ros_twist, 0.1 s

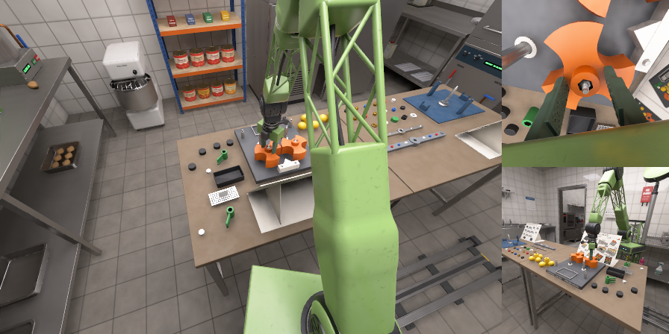R 697 214 94, 0 0 -100, -56 -83 0, 50. Base. Camera 16 205 772, 64 9 -77, 13 -99 0

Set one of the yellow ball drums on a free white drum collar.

twist: {linear: {x: 0.007, y: -0.009, z: 0.092}, angular: {x: 0.00, y: 0.00, z: 0.00}}
gripper: {position: 0.050}
cmd_vel: {linear: {x: 0.000, y: 0.000}, angular: {z: 0.00}}
